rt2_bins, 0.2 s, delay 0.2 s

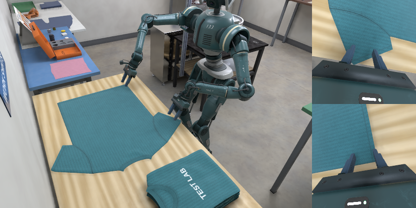R 595 -215 845, 50 0 -86, -1 -100 0, 52. L 488 256 848, 51 -1 -86, 0 -100 1, 51. Base. Camera 1114 1113 1751, -40 -68 -61, -87 49 2

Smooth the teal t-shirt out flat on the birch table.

0 129 128 121 128 128 128 135 128 129 121 128 128 128 137 128 128 128
